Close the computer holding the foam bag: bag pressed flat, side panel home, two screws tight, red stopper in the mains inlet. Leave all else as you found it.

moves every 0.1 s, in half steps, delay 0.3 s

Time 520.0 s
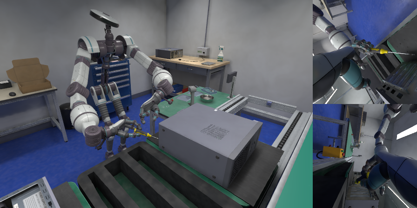C524 R473640469595531502508470595014t521540653i534573654m508575653e366602532 L492616463502527404593465492024t521473653i522411655m509446593e497583622

R500500500
hold
hold
hold
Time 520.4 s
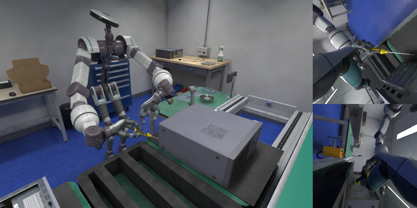C524 R473640469595531502508470595014t521540653i534573654m508575654e366602532 L492616463502527404593465492024t521473653i522411655m509446593e497583622

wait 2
R498498500
hold
R496496499
R494494500
R492490500
R492488502
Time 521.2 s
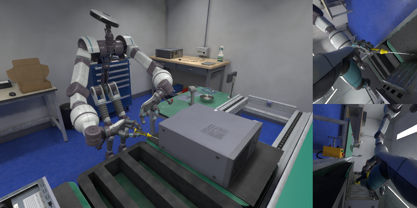C524 R473639469595531502508471595014t521540653i533573654m508575654e366602532 L492616463502527404593465492024t521473653i522411655m509446593e497583622

R492488500
R494490500
R496492499
hold
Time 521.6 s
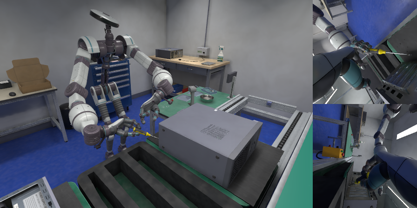C524 R472637469595531502508471595014t521540653i533573654m508575654e362602532 L492616463502527404593465492024t521473653i522411655m509446593e497583622

R498498500
hold
hold
hold
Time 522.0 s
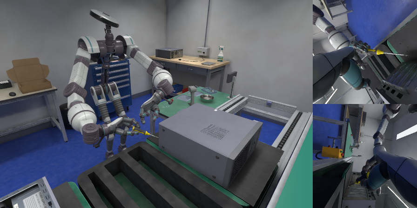C524 R471636468595531502508471595014t521540653i533573654m508575654e361602531 L492616463502527404593465492024t521473653i522411655m509446593e497583622

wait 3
R499496502496498499500 L502496500500498502500
R495492505492496500500 L504492499501496504500
R493490506490496501500 L505488497500494506500
R492490508487496499500 L505486497500492508500
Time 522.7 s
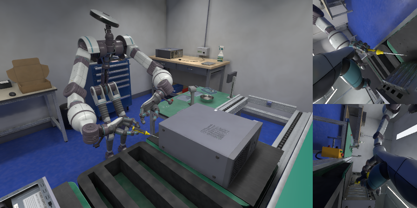C524 R471636469595531502507472596014t521540653i533573654m508575654e361602531 L492616463503527404594466493024t521473653i522411655m509446593e497583622

R490490511487496499500 L507484496501490510500
R489488513485498498500e460500496 L508482498501490512500
R489488515485498498500e454500497 L510482498501490512500
R488486518483498498500 L507482496501488512500
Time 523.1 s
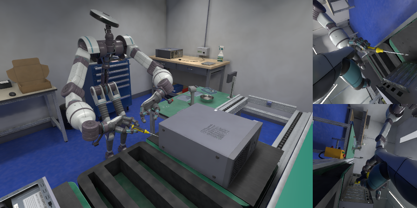C524 R469634470595531502505480598014t521540653i533573654m508575654e356602531 L494613462506528404596471498024t521473653i522411655m509446593e498582622

R487488522481500497500 L509480494499488513500
R488486524481500497500 L511478493499486513500
R486488526481502497500 L513480495500486515500
R487488528478504495500 L513480493500486515500
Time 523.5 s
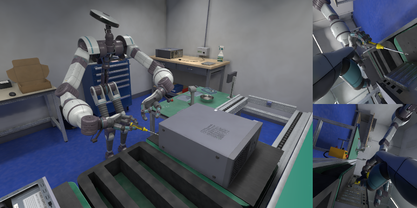C524 R467631474595530498504493600014t521540653i533573654m508575654e345603531 L496609461512529405598480506024t521473653i522411655m509446593e500582623

R486490533478506495500 L514480492500486515500
R489490536476508496500 L513478493500486516500
R489490538476510494500 L514480492502484516500
R490492542474510494500e428496517 L516482490502484516500
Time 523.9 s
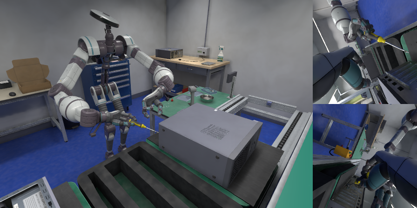C524 R464629480596527491507508599014t522540653i533573654m508575654e332605534 L499605460518531407598490516024t521473653i522411655m509446593e501581624

R493492543472512497500 L518482489500484515500
R495494543472514497500 L518482489500486515500
R497496546472516497500 L517484487500486515500
R499496546470516497500 L519484487500484516500
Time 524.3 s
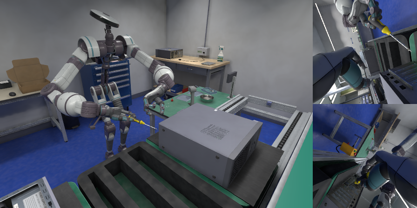C524 R463627488595521478516527595014t522540653i533573654m508575654e316604537 L503601458525535410596502527024t521473653i522411655m509446593e501580623

R503494545468516498500 L519488487500484516500
R505496542469518500500 L519490487500486515500
R509496541469518502500 L517490485502486514500
R510494539470516504500e482458486 L517490487501486512500
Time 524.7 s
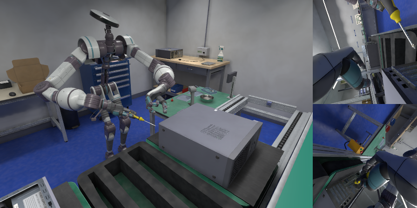C524 R463625497592513463527546584014t522540653i533573654m508575654e305601540 L507598455530538413592513538024t521473653i522411655m509446593e500578622

R513494536470514506500 L517490487501488512500
R512496532473514507500e506504499 L518494489499488513500
R516492529475512508500e516542514 L515492488499488511500
R515492525474512511500e524558521 L512494491501490510500
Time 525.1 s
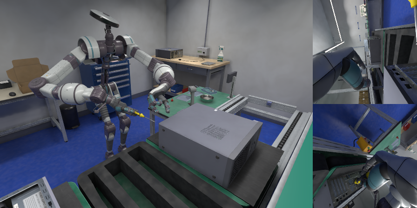C524 R464624504586506450535564568014t522540653i533573654m508575654e300594538 L511596453534542416586522546024t521473653i522411655m509446593e498575620

R516490521474514511500e531554517 L512492491501490510500e493480489
R515488517474514513500e534546512 L514496490500490508500e496480491
R514486513477512514500t500519494 L512496491500492506500e494484491
R513488511477508516500 L511498493501494506500e494488493
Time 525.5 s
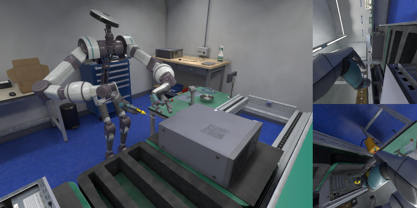C524 R468622510581500441535580549014t522540653i533573654m508575654e305603541 L514595450537545419579529553024t521473653i522411655m509446593e497573618

R512484507479506516500 L507496494501496504500e497490495
R510484506482506517500 L503498497500498502500e498494499
R507480504482504517500
R509480502482502517500
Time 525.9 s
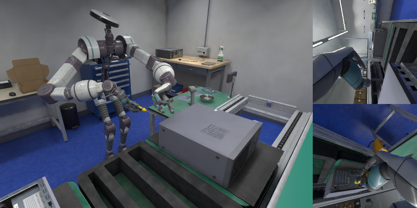C524 R470619512578499438529589535014t521540653i533573654m508575654e312608541 L516594449539547421576532556024t521473653i522411655m509446593e495570616

R506482500484502519500
R507482502486500516500
R509482502487500514500
R509484502487500514500
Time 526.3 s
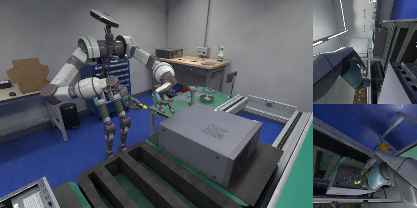C524 R471615512577500436518596522014t521540653i533573654m508575654e318608539 L516594449539547421576532556024t521473653i522411655m509446593e495570616

R506484500487502514500
R504486501487502514500
R504486501488502511500
R506488500490500511500
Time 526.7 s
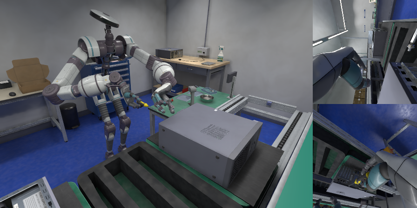C524 R473612513577502437508599512014t521540653i533573654m508575654e324606536 L516594449539547421576532556024t521473653i522411655m509446593e495570616

R506490500492500510500
R504490501494500508500
R502492501495500505500
hold
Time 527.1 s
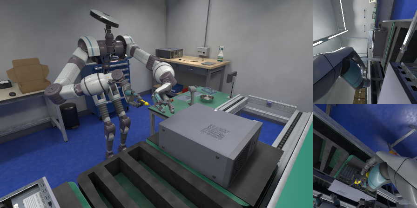C524 R474609513577504436499600505014t521540653i533573654m508575654e329605534 L516594449539547421576532556024t521473653i522411655m509446593e495570616

R500500500
hold
hold
hold
hold
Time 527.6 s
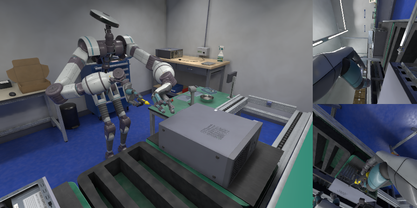C524 R474608513577504436497600503014t521540653i533573654m508575654e330604534 L516594449539547421576532556024t521473653i522411655m509446593e495570616

R500502498493500506500
R497506495485500514500
R498506490480500520500
R497508488477502522500
R498508486475502525500
R500510484474500527500
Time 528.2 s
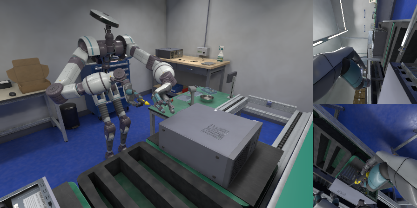C524 R473609512577505436490599496014t521540653i533573654m508575654e332603533 L516594449539547421576532556024t521473653i522411655m509446593e495570616

R501510479474500527500
R503514479474502527500
R504514476474502527500
R506514474474502527500
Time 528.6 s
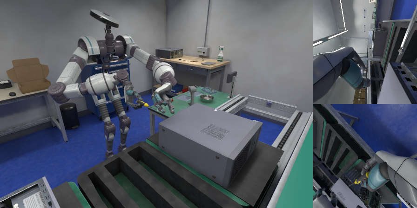C524 R473611509576507435472594478014t521540653i533573654m508575654e337602531 L516594449539547421576532556024t521473653i522411655m509446593e495570616

R507512471475500525500
R507512471477500522500
R507512471480500520500
R509514473485502514500
